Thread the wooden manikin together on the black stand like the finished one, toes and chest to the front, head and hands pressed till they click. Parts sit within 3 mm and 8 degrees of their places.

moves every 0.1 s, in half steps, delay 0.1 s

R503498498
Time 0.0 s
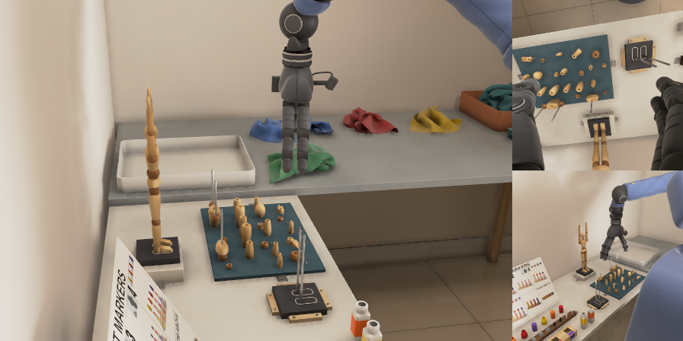C523 R523609536501600500496500400152t500408677i515590678m485590678e592498617

hold
hold
R501496497
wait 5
Rt500501500i500499500m500499500
R503496498t500509500i500491500m500491500
R503494498t500512500i500488500m500488500
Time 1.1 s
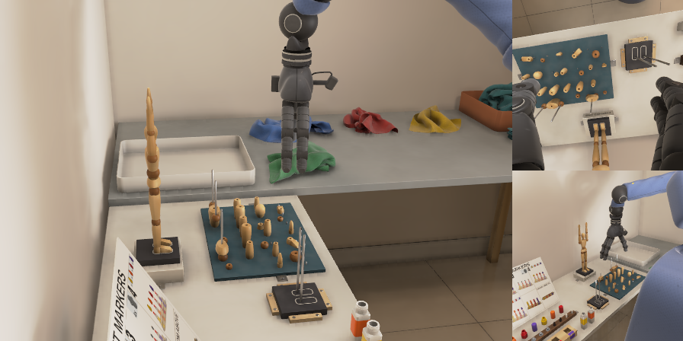C523 R523609536501600500496500400152t500411677i515588679m485588679e592498617

Rt500511500i500489500m500489500
Rt500509499i500490499m500490499
Rt500507499i500489499m500489499
Rt500506500i500489500m500489500
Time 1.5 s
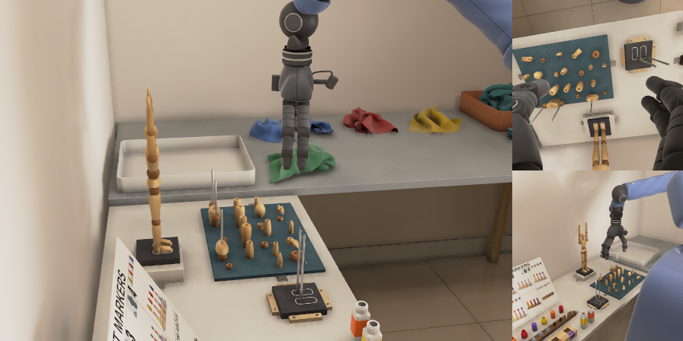C523 R523609536501600500496500400125t500424677i515572678m485572678e592498617

Rt500506500i500488500m500488500
Rt500507500i500488500m500488500
R502496496t500508500i500488500m500488500
R504494495t500508500i500488500m500488500
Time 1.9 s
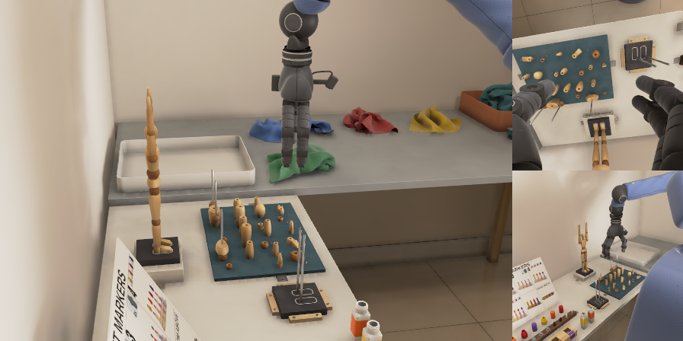C523 R523609536501600500496500400103t500432677i515558678m485558678e592498617

Rt500509500i500488499m500488499
Rt500509500i500488494m500488494
Rt500509500i500488489m500488489
Rt500509500i500487484m500487484
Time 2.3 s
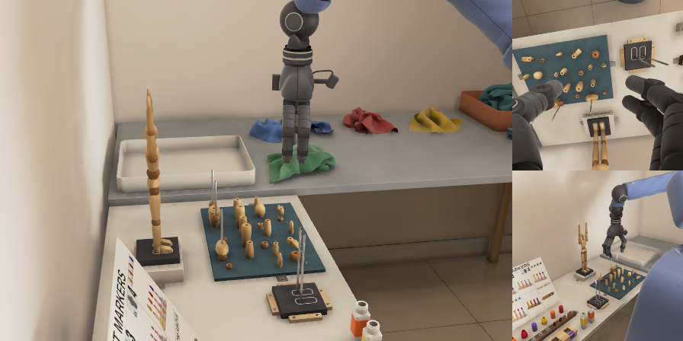C523 R523608535501600500496500400077t500443677i515542673m485542673e592498617

Rt500510499i500489487m500489487
Rt500512493i500489493m500489493 B500500496
Rt500512488i500490498m500490498 B500500483
Rt500512483i500494499m500494499 B500500465
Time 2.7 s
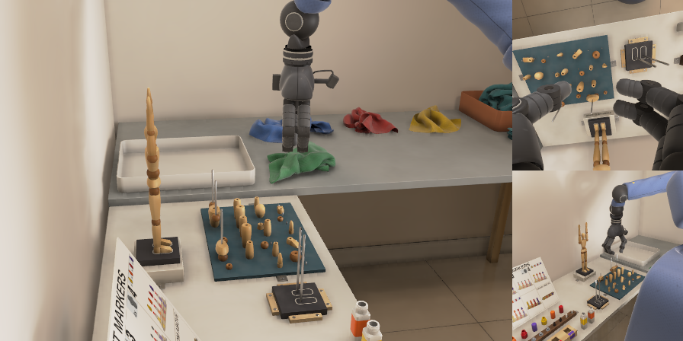C523 R525608539501600500494500400049t500457671i515529661m485529661e595498619

Rt500512488i500494500m500494500 B500500451
Rt500509494i500495500m500495500 B500500444
Rt500507498i500496500m500496500 B500500444
Rt500505500 B500500454
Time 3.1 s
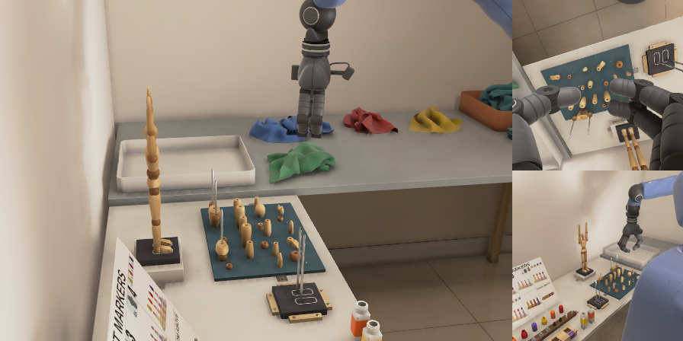C523 R538608563501600499479500402031t500469659i515522660m485522660e620498630

Rt500505500 B500500469
Rt500504499i500498499m500498499
Rt500501500i500499500m500499500
Rt500502499i500498499m500498499
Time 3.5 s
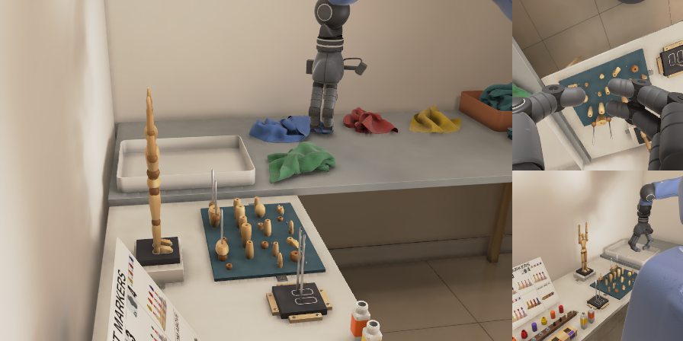C523 R543608570501600499473500404024t500474658i515521660m485521660e629498633

Rt500507497i500495498m500495498
R504496499t500503500i500501500m500501500
hold
hold
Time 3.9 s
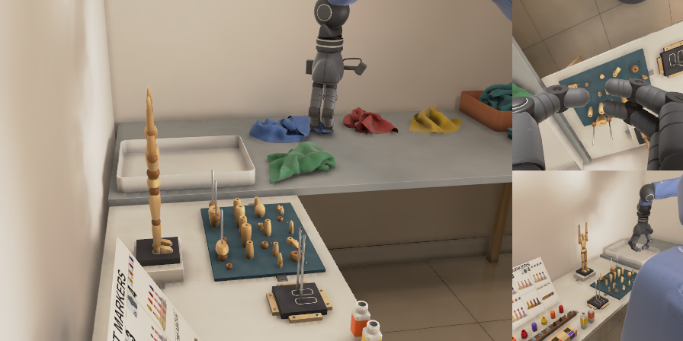C523 R544608570501600500473500404020t500478658i515520659m485520659e629498634

hold
R492506506500488500500t500501501i500499501m500499501
R481516518500474500500t500502500i500499500m500499500
R467536530500458500500t500508496i500493497m500493497
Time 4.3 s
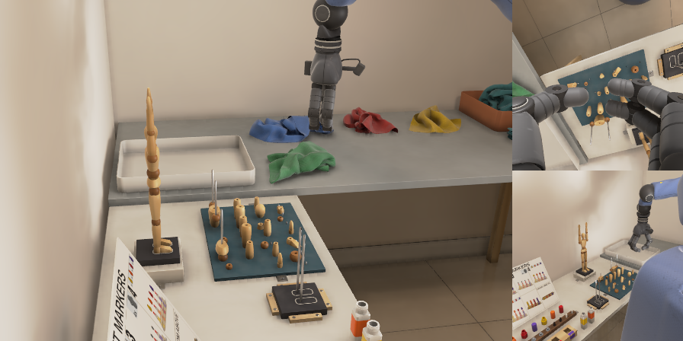C523 R541610572501600499482500402020t500478659i515521660m485521660e628499634

R457552539501444502500t500502499i500498499m500498499e472524502
R451564545501436502500t500507496i500493497m500493497e468524500
R448568545501432502500t500500501i500500501m500500501e466528499
R447572546502432503500t500505498i500496499m500496499e462550511
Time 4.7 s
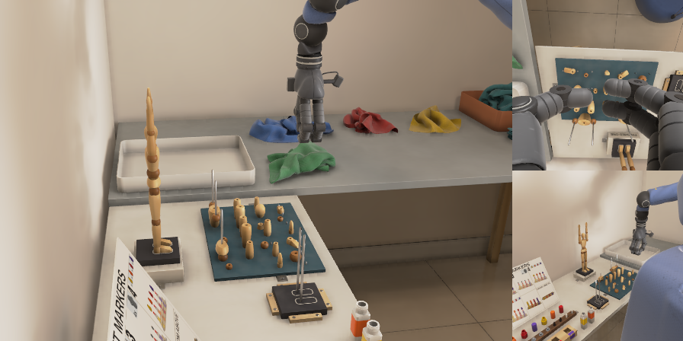C523 R531624582502600499528499404009t500484655i515515658m485515658e621504633

R448574548502432503500t500496503i500503502m500503502e462566519
R447576550501430502500e461576521
R448576548501432502500e462572516
R447578546501432504500e461576514
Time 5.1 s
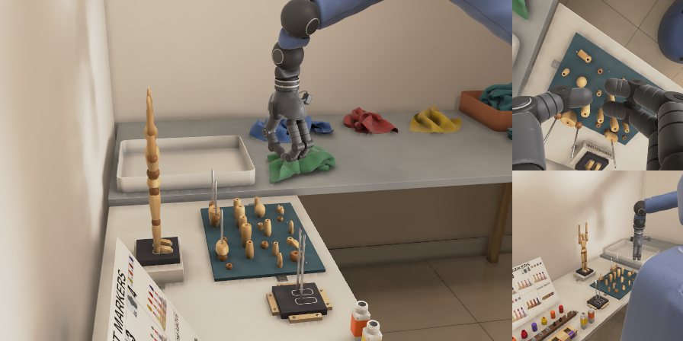C523 R520641593502600500571498430014t500481658i515518659m485518659e612518636

R447578546501434504500e462574511
R453576544502438503500e461564503
R457572539502444503500e466568504
R469556526501460502500e477558506
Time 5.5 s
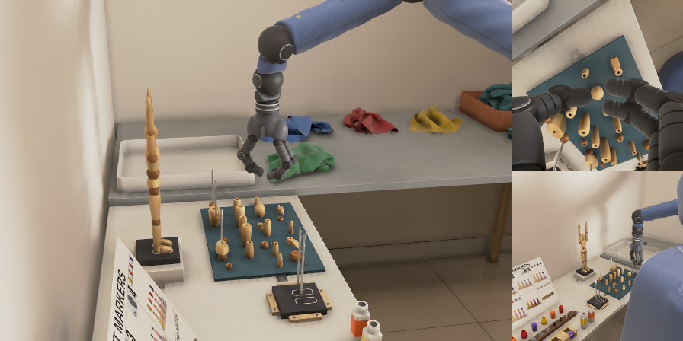C523 R509658603501600500595499469015t500480658i515518660m485518660e604531637

R482542517501474502500
R492518506502488503500
hold
R501496497499500503500
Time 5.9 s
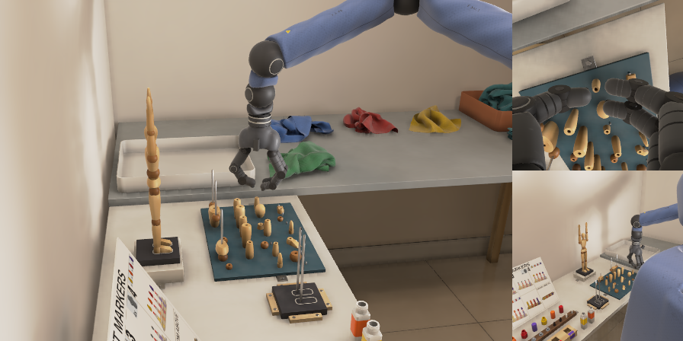C523 R506664605500600500598500481015t500480658i515518660m485518660e602536637

hold
R501500497500500500500
R499512498
R499526498e492534506
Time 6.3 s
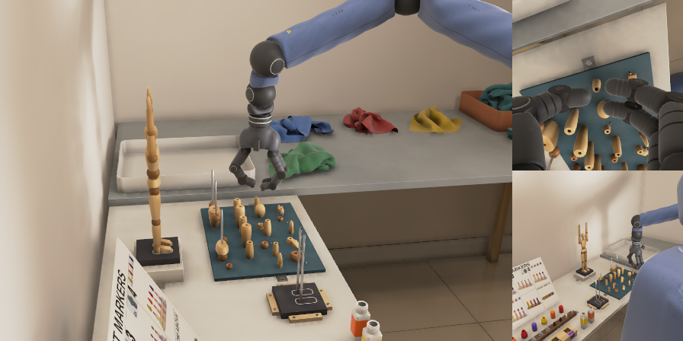C523 R506665605500600500598500481015t500480658i515518660m485518660e602537637

R499536498e493554512
R500542500
R502542499
R501536497
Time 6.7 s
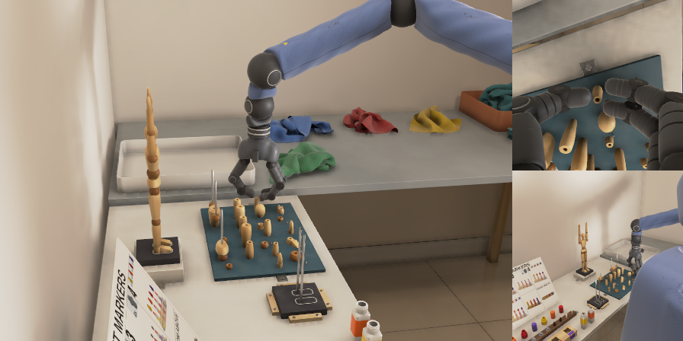C523 R506675606500600500598500481015t500480658i515518660m485518660e600545639

R501526494
R501516497
R502506499
hold
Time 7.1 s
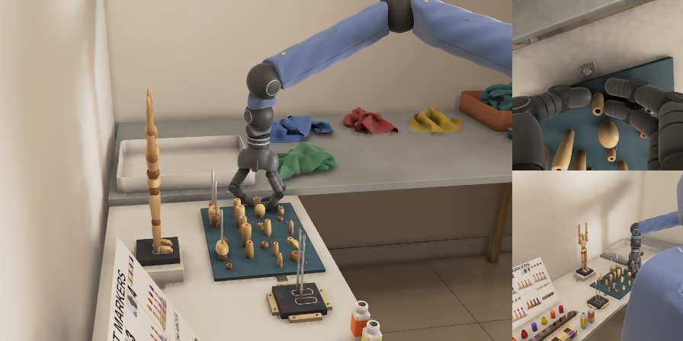C523 R506679605500600500598500481015t500480658i515518660m485518660e599548639

hold
Rt500505500i500496500m500496500
Rt500506500
Ri500495500m500496500
Rt500499500i500495500m500501500
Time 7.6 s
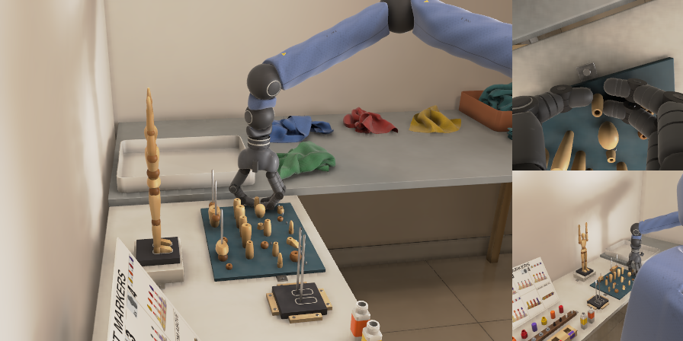C523 R506679605500600500598500481009t500484659i515515660m485516660e599548639

Ri500496500
Ri500495501
Ri500495500
Rt500501500i500501500m500499500
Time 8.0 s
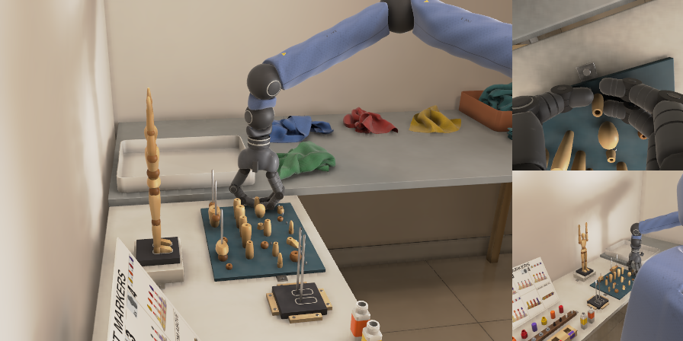C523 R506679605500600500598500481008t500483659i515510660m485517660e599548639

Rt500503499i500500499m500497499
Rt500504500i500498500m500497500
Rt500501500i500499500m500500501
Rt500501499m500499499
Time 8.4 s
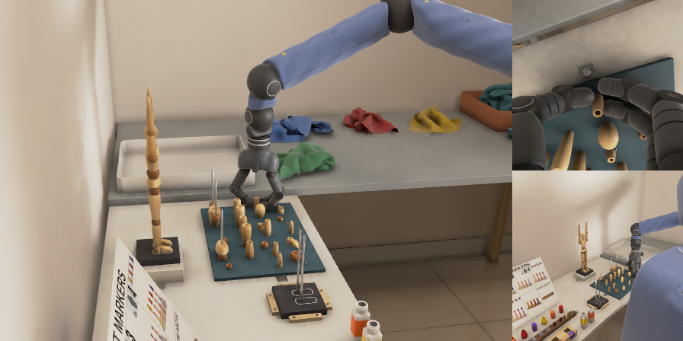C523 R506679605500600500598500481005t500485659i515508660m485516660e599548639

Rt500502498i500499499m500498498
hold
Rt500503499i500498499m500497499
hold
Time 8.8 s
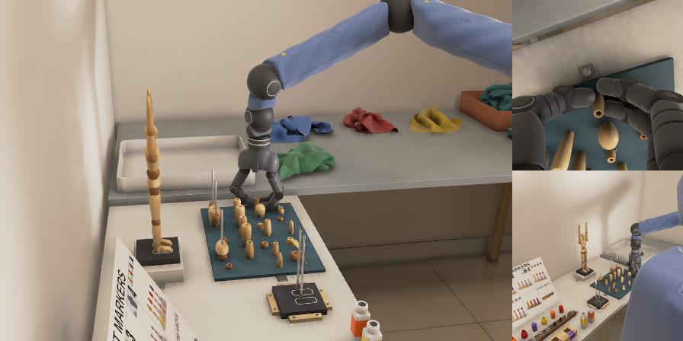C523 R506679605500600500598500481004t500485658i515508659m485516659e599548639

hold
R501488497
R501480497m500496499
R493474497
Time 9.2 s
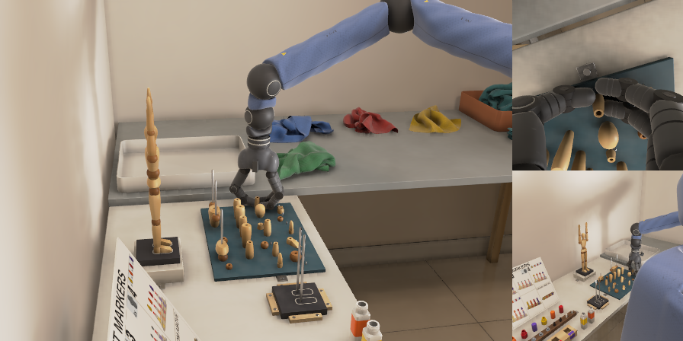C523 R506678605500600500598500481003t500486658i515506659m485516660e600547639

R482474495
R458476492
R434482489
R418488486e435504447
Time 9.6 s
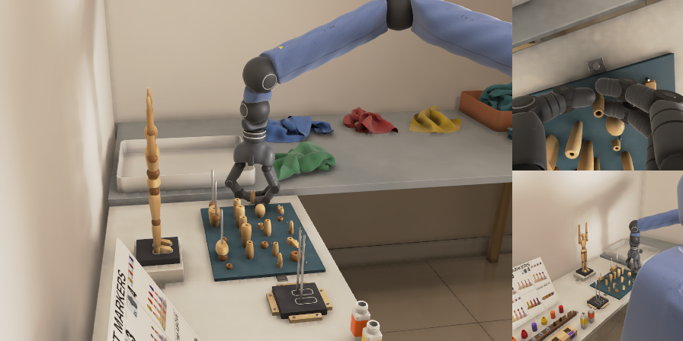C523 R499674605500600500598500481003t500486658i515506659m485516660e593546634

R411492486e426508437
R412496487e427516436
R419502487e434524438
R443508491e451524453
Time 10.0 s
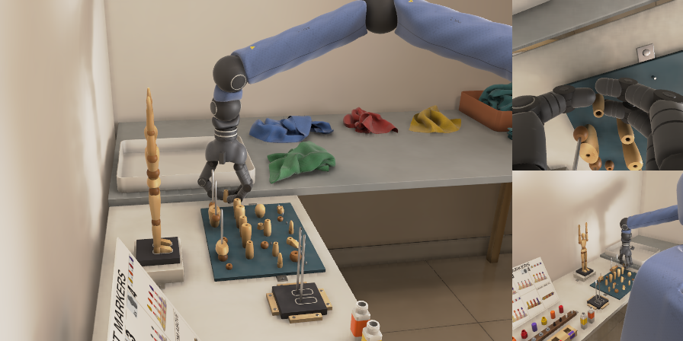C523 R480673602501600499598499481003t500486658i515506659m485516660e579548621

R467514494e466522468
R485508496
hold
hold
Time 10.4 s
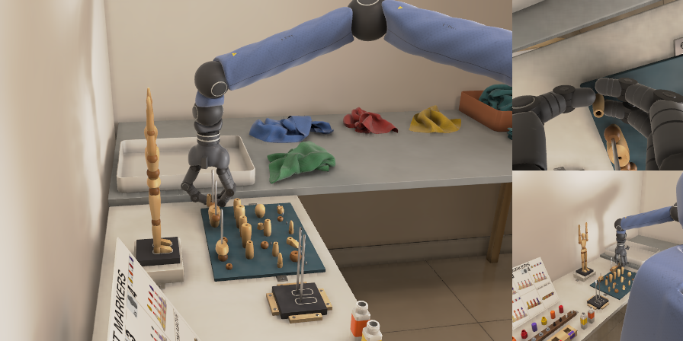C523 R473676601501600500598499481003t500486658i515506659m485516660e575549617

R502496499
hold
hold
R502496499
R503496501
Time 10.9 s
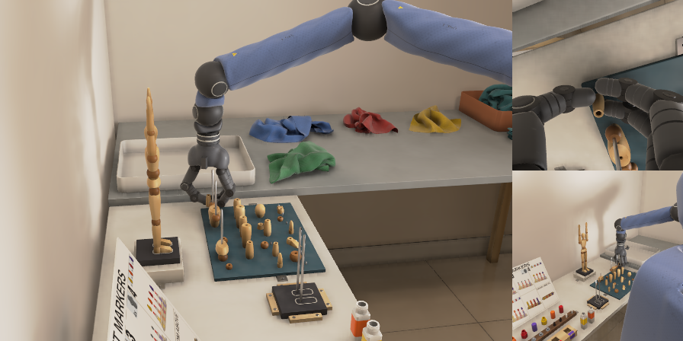C523 R473676601500600500598500481003t500486658i515506659m485516660e575549617

hold
hold
hold
R499506496496500501500
R497516492493500500500
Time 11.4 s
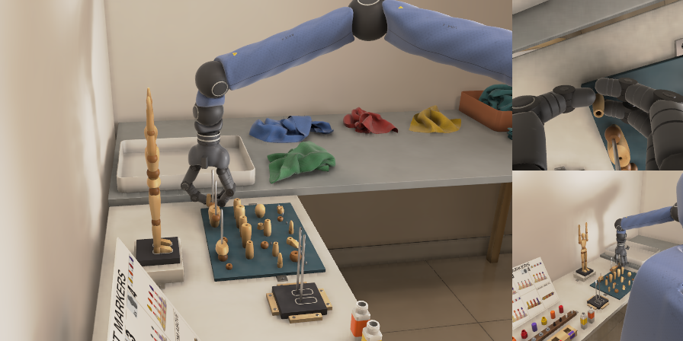C523 R473676601500600500598500481003t500486658i515506659m485516660e575550617

R499518496494500499500
R501514497
hold
Rt500501500
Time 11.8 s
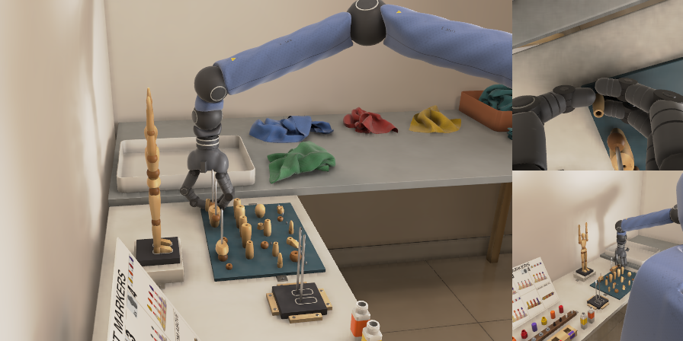C523 R472680601501600496598499481003t500486658i515506659m485516660e574553617

Rm500499500
Rt500499500i500501500m500501500
Rt500498500i500503500m500502500
Rt500496500i500504500m500504500
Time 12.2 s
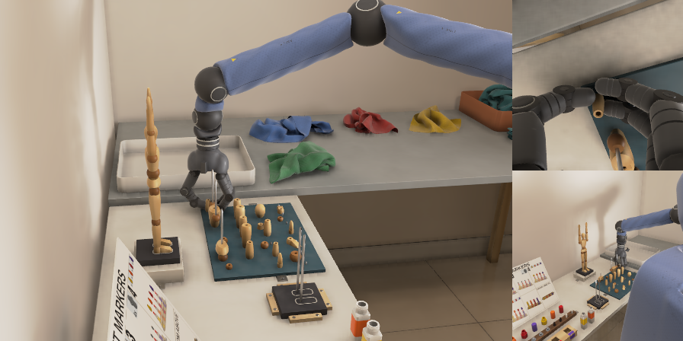C523 R472680601500600496598499481004t500485658i515507659m485517660e574553617

Rt500495500i500505500m500505500
Rt500495500i500509501
Rt500496500i500508501m500502500
Rt500498500m500498500
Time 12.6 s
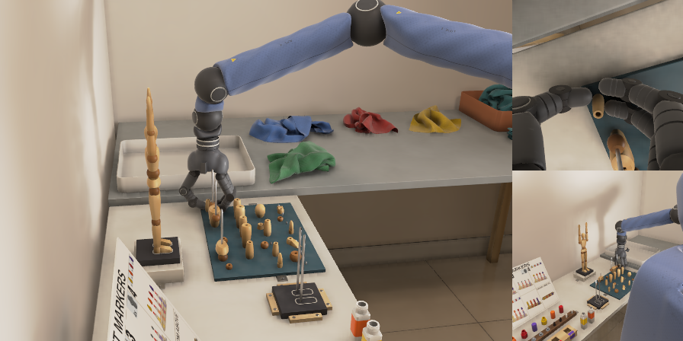C523 R472680601500600496598499481015t500480658i515514659m485521660e574553617

Rt500501501i500503501
Ri500502501
Rt500501500i500502501
hold
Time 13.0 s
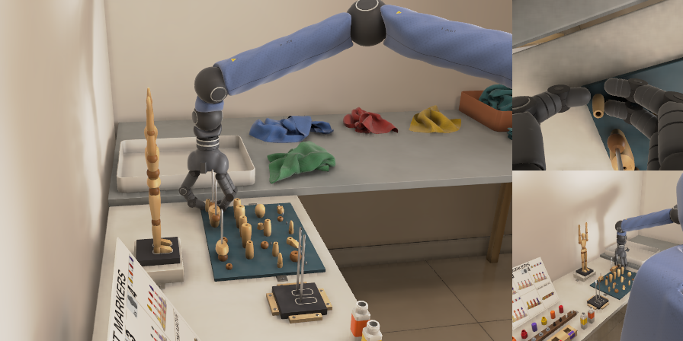C523 R472680601500600496598499481016t500480658i515518660m485519660e574553617

Ri500502501
Ri500502500
R501494497
R502478496
R505458497t500498500i500503500m500502500
R519440499500498500500i500502500
R536436500500494500500t500498500i500501500
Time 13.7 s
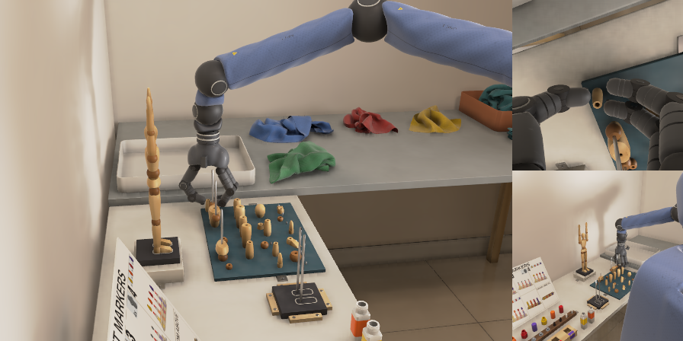C523 R474673601500600496598499482020t500479658i515521660m485520660e577548619

R562444499501490502500
R588460501503488501500
R600482502502486499500e566478554
R602498501502486499500e564486551
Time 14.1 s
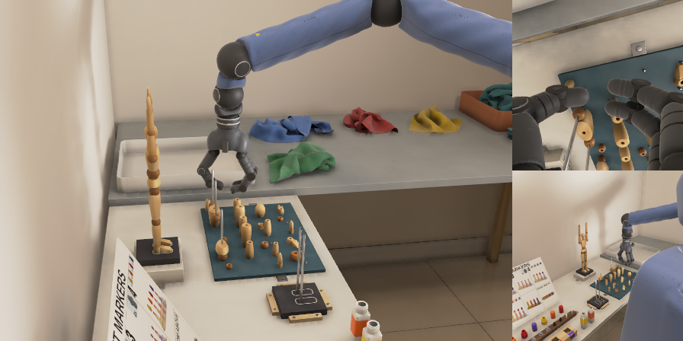C523 R490664601499600498600501490021t500478658i515521660m485521660e591541630

R607510500502486499500e564498551
R602518501502486499500e561506548
R598526501502486499500
R585528500502488499500
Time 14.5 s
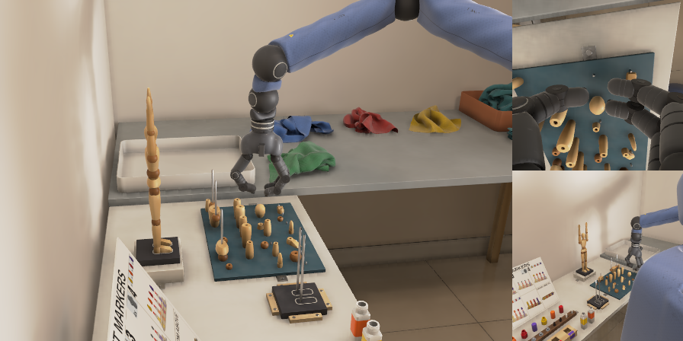C523 R512668602499600499600501501021t500478658i515521660m485521660e606540642

R561528497502492499500
R537526497501494497500
R518514498
hold
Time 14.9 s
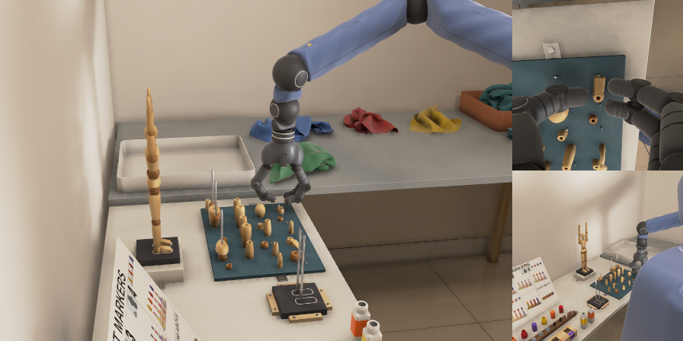C523 R522674602500600500600500506021t500478658i515521660m485521660e611543645

R502496499500500500500
hold
R502498499
R502508499500498500500
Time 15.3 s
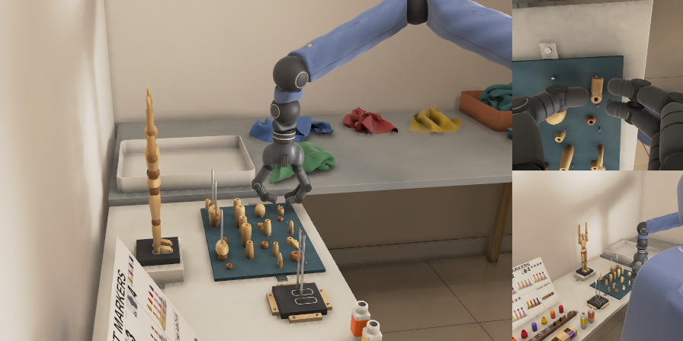C523 R522674602500600500600500506021t500478658i515521660m485521660e611543646

R502518499
R502522499500498500500
R502522499
R502516499e494508499
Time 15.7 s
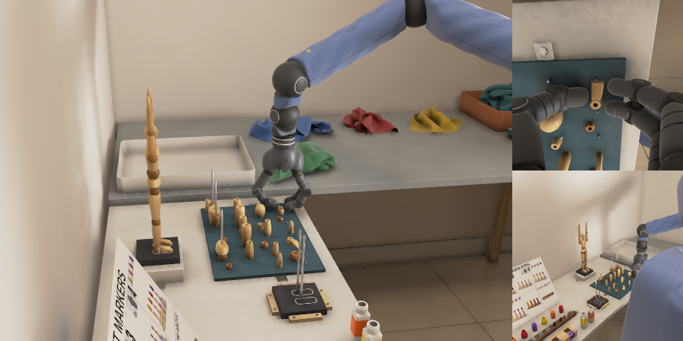C523 R522679602500600500600500507021t500478658i515521660m485521660e610546646

R502510499
hold
hold
Rt500505500i500496500m500496500
hold
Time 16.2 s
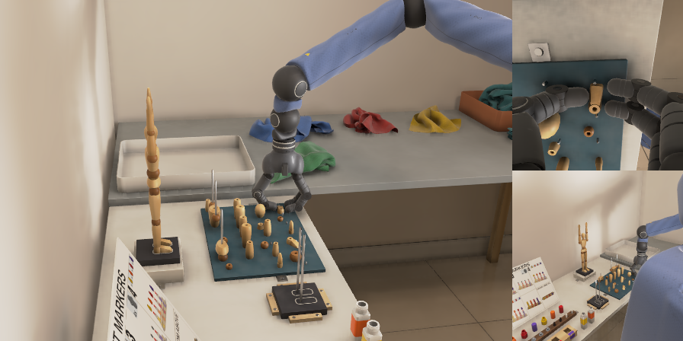C523 R522680602500600500600500507021t500478658i515521659m485520660e609545645

Ri500496501m500496501
Rt500503501i500496501m500496501
Rt500503501i500496501m500496501
Rt500498500i500496500m500496500
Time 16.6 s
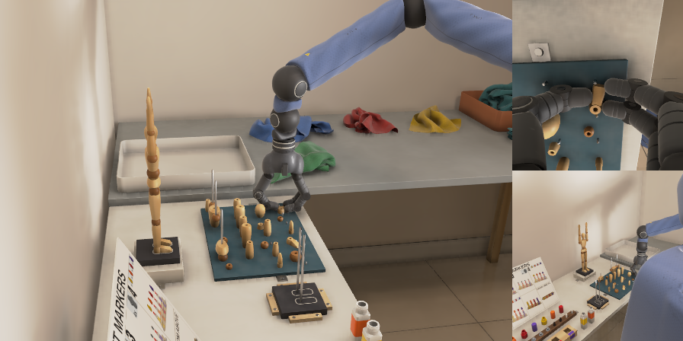C523 R522680602500600500600500507011t500483659i515517660m485516660e610545645

Rt500499500i500499500m500500499
Rt500501498i500499499m500500499
Rt500504498i500499499m500499499
Ri500498499
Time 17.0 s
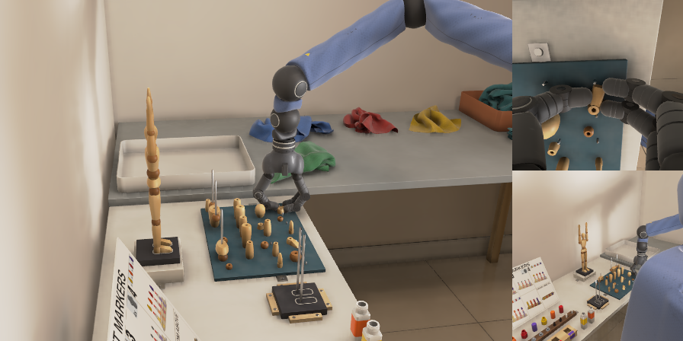C523 R522680602500600500600500507010t500482658i515515659m485515659e609545645

Rt500504499m500497500
hold
Ri500497500
hold
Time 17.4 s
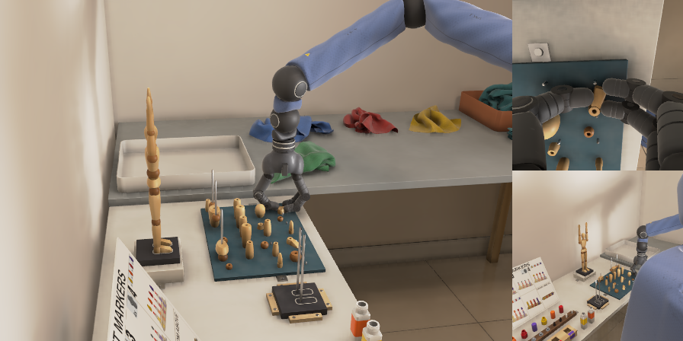C523 R522680602500600500600500507009t500484658i515515659m485514659e610545645

hold
R499492498
R501482497
R501466497t500504498m500497499
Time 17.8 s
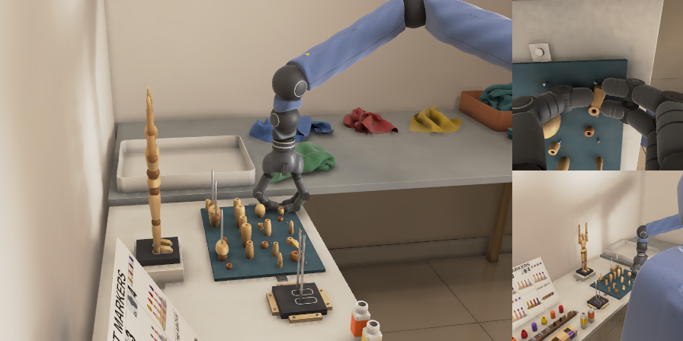C523 R522679602500600500600500507008t500484658i515514659m485514660e610545645

R503452493t500503498m500498499
R505446475500508500500
R506448452500518500500
R507446428500528500500e483476482
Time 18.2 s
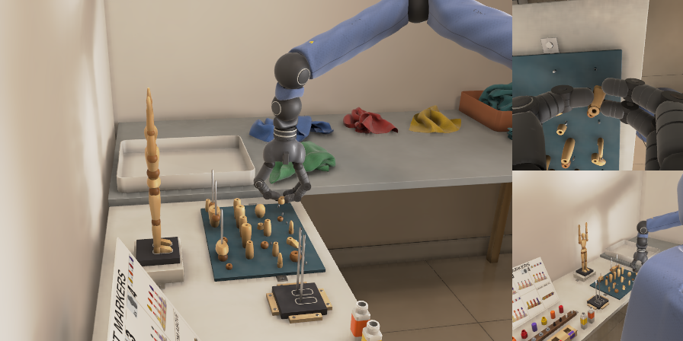C523 R522669597499600500600501501008t500484658i515514660m485514660e611541645

R510446411502534499500t500504498m500497499
R510446404500536500500
R509450402499538498500t500505498i500497499
R509452400499540498500e461482468
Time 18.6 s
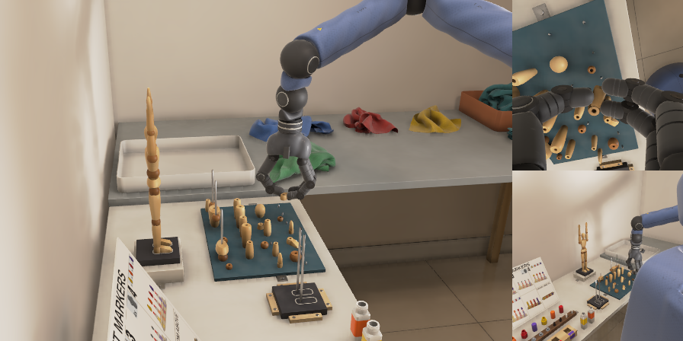C523 R524657577499600500597501474008t500484658i515514660m485514660e605535640

R511456398499538498500m500496499e463476467
R511456398497538499500i500496499e460482462
R510456397497540499500e461462454
R510458397499540498500e460448445
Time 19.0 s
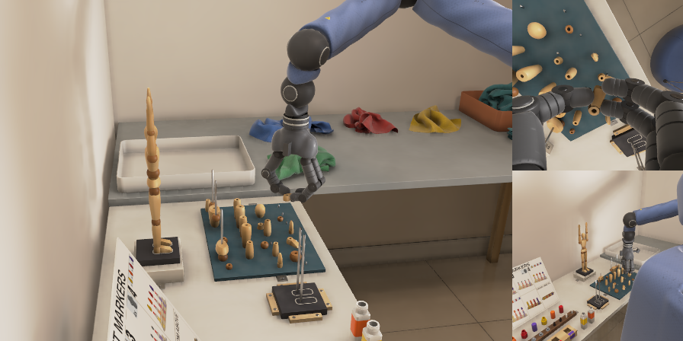C523 R526649556499600500585501447008t500484659i515514660m485514660e597528630

R510458394499540498500e457460444
R512462397499540498500e459478450
R511462398497542499500e459484450
R510462397498540501500e458480446
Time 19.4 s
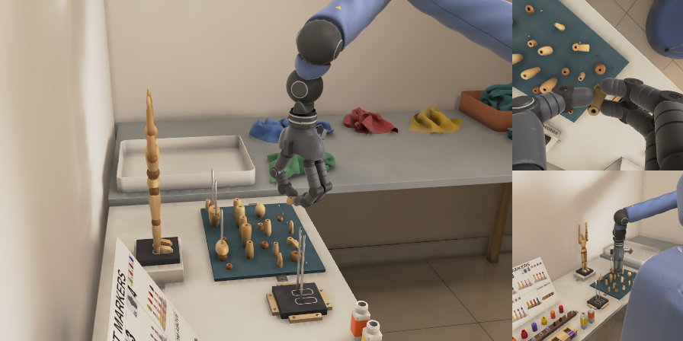C523 R528640534500600500565500424007t500484659i515512660m485514660e587520618

R511464396498540501500t500506497m500495498e464454430
R512466393499542498500e466452424
R512466393499542498500e463472431
R511472398497540499500e461490439
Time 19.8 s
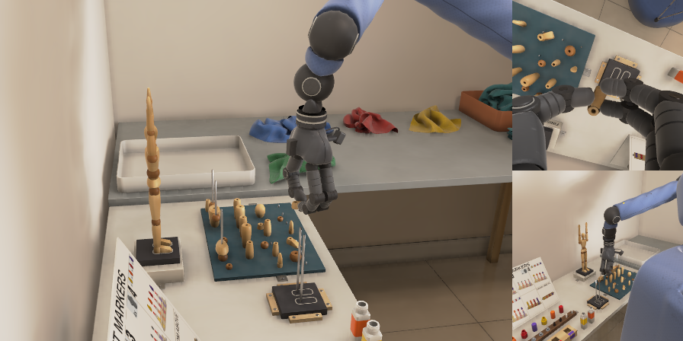C523 R530633511500600501538501408006t500485659i515512660m485514660e579511601

R507478411498536501500
R506488431498526501500
R506496452499518498500
R505500475
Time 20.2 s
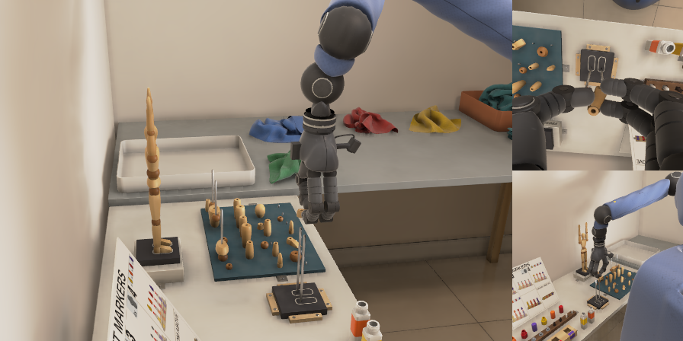C523 R531630496500600500518501402006t500485659i515512660m485514660e572510591

Rt500504498i500499500m500496499
R502498496498500501500
R502498499
Ri500499499
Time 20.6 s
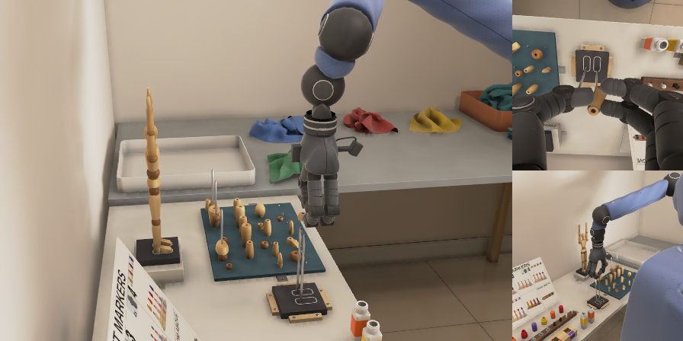C523 R531630495499600500517500401006t500485659i515513660m485514660e572511590

R502500499500496500500
R503502498500492500500
R503504498500490500500
R502506499501488502500
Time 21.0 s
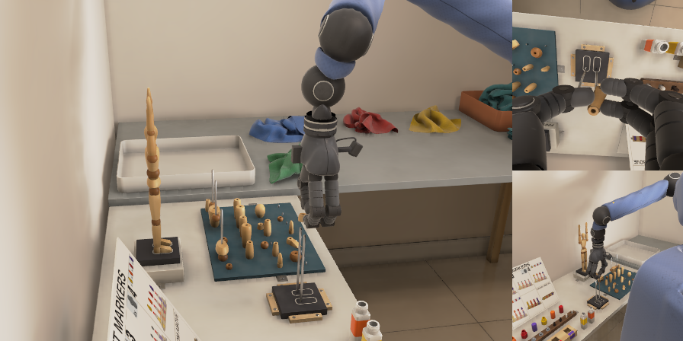C523 R531631495500600499522499402006t500485659i515513660m485514660e572511591

R502506499501488502500
R502504499500488500500
R503504501500488500500
R503506501500488500500
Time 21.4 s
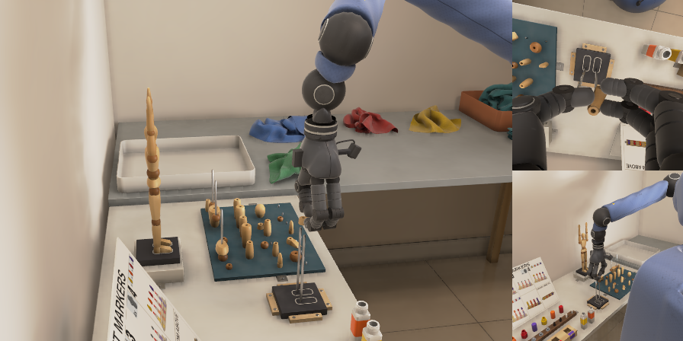C523 R532633495499600499530500405006t500485659i515513660m485514660e571512591

R503506498500488500500
R502504499500488500500e501498497
R502504499503488501500
R503504498501488502500
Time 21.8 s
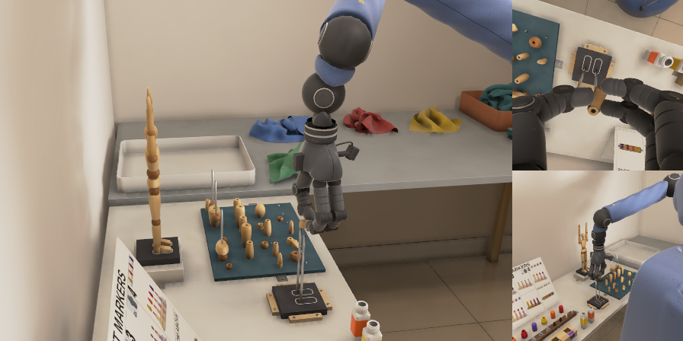C523 R532635496499600500539500408006t500485659i515513660m485514660e571511590

R503506498500490500500
R503506501500490500500
R502510499
R501514497500498500500
